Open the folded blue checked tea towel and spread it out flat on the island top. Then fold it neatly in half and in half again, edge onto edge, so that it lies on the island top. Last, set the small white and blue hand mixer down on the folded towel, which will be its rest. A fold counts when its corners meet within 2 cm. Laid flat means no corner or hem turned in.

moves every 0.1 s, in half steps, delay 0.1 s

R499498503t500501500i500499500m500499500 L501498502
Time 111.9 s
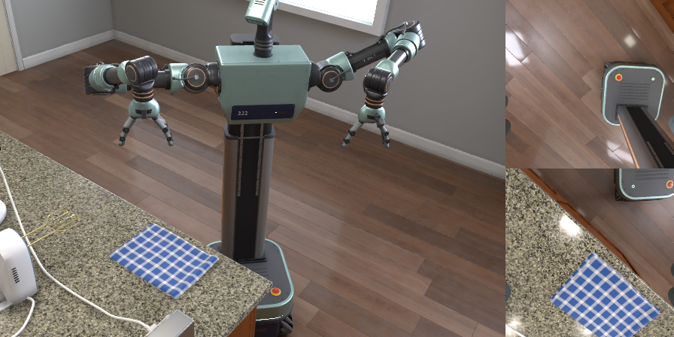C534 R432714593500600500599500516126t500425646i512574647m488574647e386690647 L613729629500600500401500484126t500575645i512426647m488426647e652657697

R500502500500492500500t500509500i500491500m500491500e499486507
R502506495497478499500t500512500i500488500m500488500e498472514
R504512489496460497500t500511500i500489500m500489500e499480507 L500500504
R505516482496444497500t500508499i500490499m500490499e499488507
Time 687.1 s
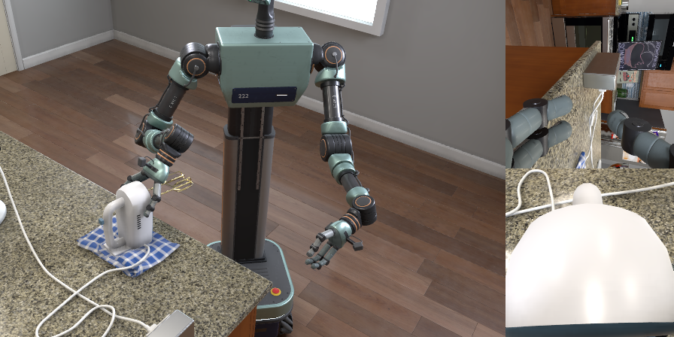C534 R427750562448570451431500573108t500436646i512562647m488562647e425746653 L559757516428524434480403486028t500523645i512478646m488478646e589736633

Rt500492501i500510501m500511501
Ri500510500m500510500
Rt500496500i500503500m500503500
Rt500497499
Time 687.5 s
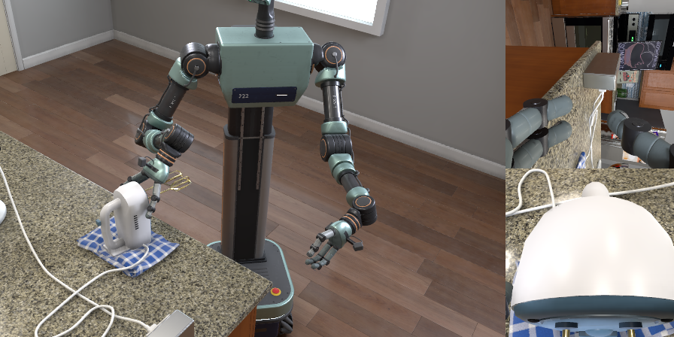C534 R427750562448570451431500572126t500427646i512575647m488575647e425746653 L559757516428524434480403486028t500523645i512478646m488478646e589736633

hold
hold
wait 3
R499498503
hold
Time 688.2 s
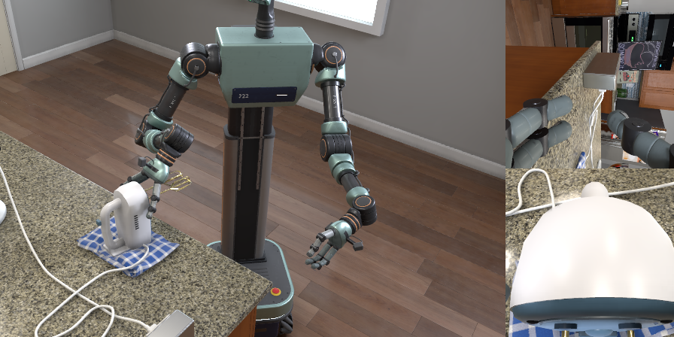C534 R427750562448570451431500572126t500425645i512574647m488574647e425746653 L559757516428524434480403486028t500523645i512478646m488478646e589736633

hold
hold
R511492508
R519482515497500499500
R524462522496500500500
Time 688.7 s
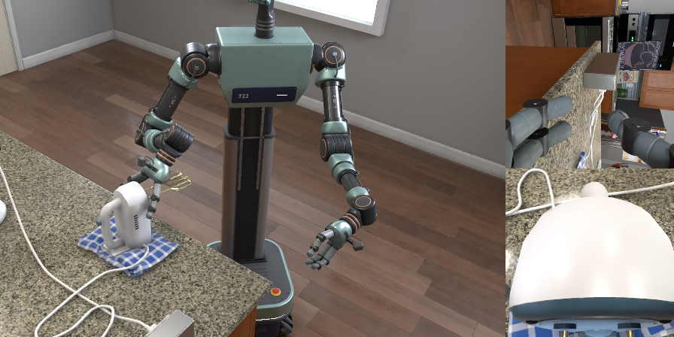C534 R428750562448570451431500572126t500425645i512574647m488574647e426746653 L559757516428524434480403486028t500523645i512478646m488478646e589736633

R522446523493500503500
R513434514489504505500
R504430505486506507500
R496428497485508510500
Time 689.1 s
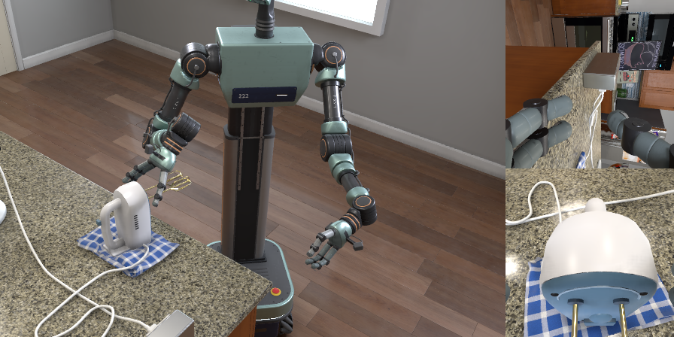C534 R432740566447567448432503573126t500425645i512574647m488574647e432749651 L559757516428524434480403486028t500523645i512478646m488478646e589737633

R491428495486508511500
R484432490490502516500
R476438483494496521500
R461452475502494523500
